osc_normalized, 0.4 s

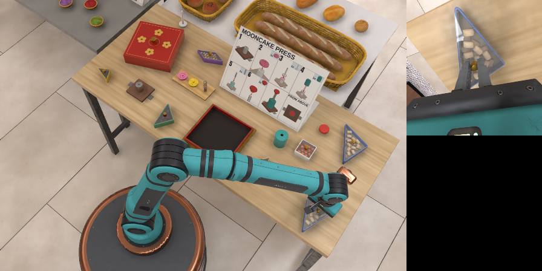R 189 -710 51, 0 0 -100, 50 87 0, 14. Base. Camera -411 -443 1536, 47 14 -87, 25 -97 -2

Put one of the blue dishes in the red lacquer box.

[0.049, 0.135, 0.329, -0.003, -0.009, -0.083, 1.00, 0.000, 0.000, 0.000]
